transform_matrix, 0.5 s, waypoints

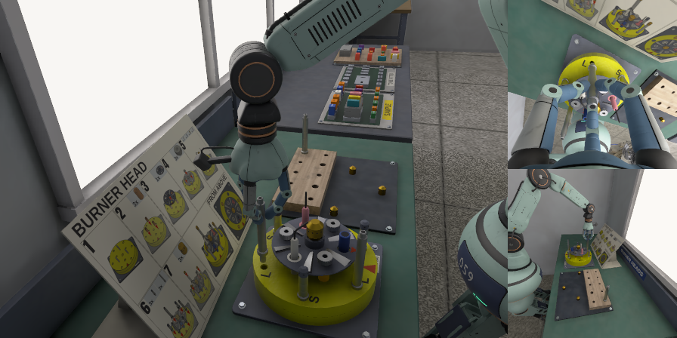R 501 -12 1035, 1 -1 -100, -46 -89 0, 9, tips 0 -13 145, 11 6 145, -11 6 145. Base. Camera 542 529 1448, -5 -86 -51, -99 9 -5
matrix: 0.888 -0.460 0.005 0.501 -0.460 -0.888 -0.005 -0.012 0.007 0.002 -1.000 1.035; gripper: 0.009; thumb: 0.000 -0.013 0.145; index: 0.011 0.006 0.145; middle: -0.011 0.006 0.145
base: 0.000 0.000 0.000

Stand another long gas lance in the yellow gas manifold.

matrix: 0.888 -0.460 0.005 0.500 -0.460 -0.888 -0.005 -0.011 0.007 0.002 -1.000 1.027; gripper: 0.010; thumb: 0.000 0.007 0.133; index: -0.013 -0.008 0.127; middle: 0.013 -0.011 0.127
